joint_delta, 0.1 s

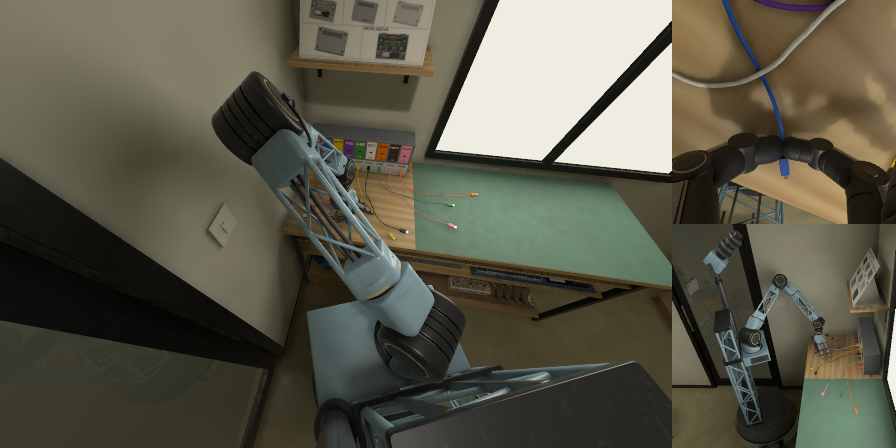R joints -40 52 -46 117 50 42 40, 606 19 796, -11 -7 -99, 20 -98 5, 0, tips 0 -13 158, 30 117 163, 0 8 161, -30 120 161. Torso joints 485. Base. Camera 11 188 1626, 56 -12 -82, -21 -98 0

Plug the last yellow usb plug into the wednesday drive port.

R504509506498510495493500t500503498i500500499m500495497r500500500
